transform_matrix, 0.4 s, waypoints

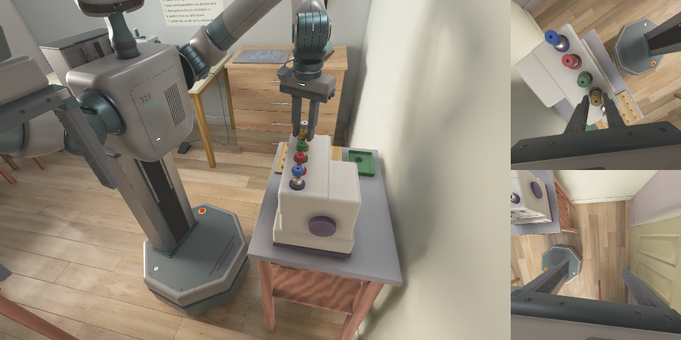R 404 -447 472, 0 0 -100, 0 -100 0, 128. L 548 76 298, 0 0 -100, -98 20 1, 33. Base. Camera 710 -507 693, -37 66 -66, 90 43 -7
right matrix: 1.000 -0.001 -0.003 0.404 -0.001 -1.000 0.001 -0.447 -0.003 -0.001 -1.000 0.472; gripper: 0.128
left matrix: -0.202 -0.979 -0.005 0.548 -0.979 0.202 0.005 0.076 -0.004 0.005 -1.000 0.298; gripper: 0.033
base: 0.000 0.000 0.000

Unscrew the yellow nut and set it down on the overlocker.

right matrix: 1.000 -0.001 -0.002 0.405 -0.001 -1.000 0.001 -0.447 -0.002 -0.001 -1.000 0.472
left matrix: -0.797 -0.605 -0.002 0.548 -0.605 0.796 0.008 0.077 -0.004 0.007 -1.000 0.298; gripper: 0.039
